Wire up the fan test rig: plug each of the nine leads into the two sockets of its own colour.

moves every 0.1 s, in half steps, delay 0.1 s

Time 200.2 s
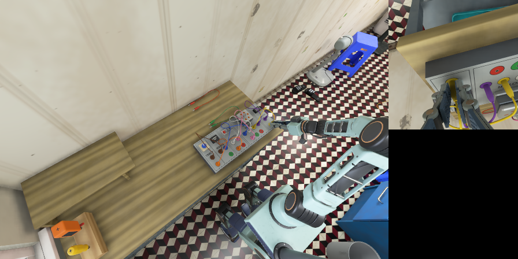C562 R626720384462577551420500440011e629595301

R500500500500500500510
R500500500500500500509
hold
hold
R502492496
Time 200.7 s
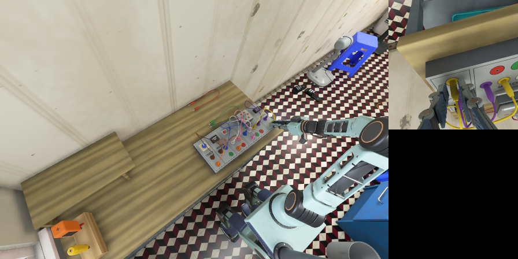C562 R627720384462577551420500440020e629595301

R512464484496502500500
R517434474492506500500
R509410480484514500500
R498404490474520501500
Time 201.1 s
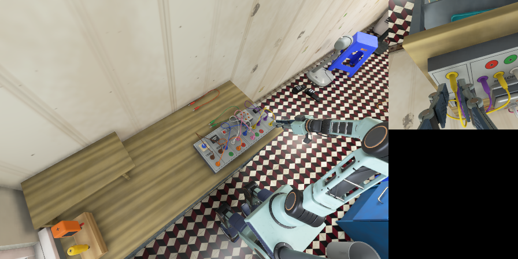C562 R628715382462578550419499441020e625592294

R484412502468524499500
R470428515464526497500
R449446527462530493500
R431462536462532489500
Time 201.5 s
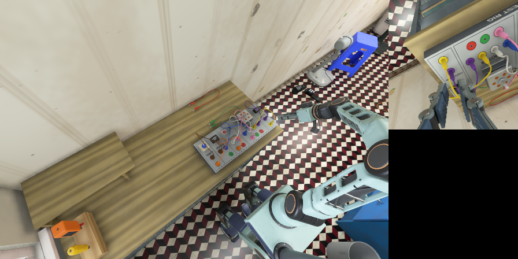C562 R625693381471588537410488459020e617589283

R415470544460536487500
R405482549458540485500
R397492551464544487500
R395498549474546491500
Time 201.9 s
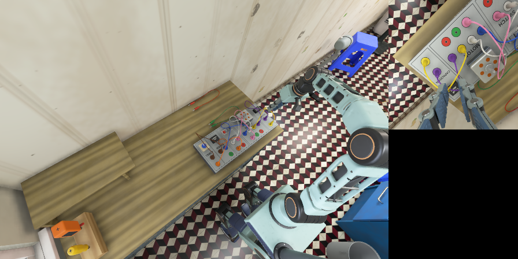C562 R607686390488598513401489487020e612592296

R391500547482546497500
R389500549490548500500
R389500549494548508500
R389502549492548516500
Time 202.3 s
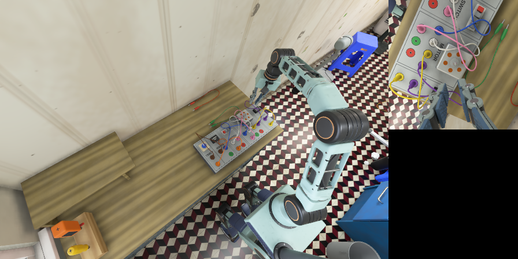C562 R587686399494600500402494518020e602601314

R395502549487548526500
R401504549481544537500
R407510549475542543500
R413518546473540545500
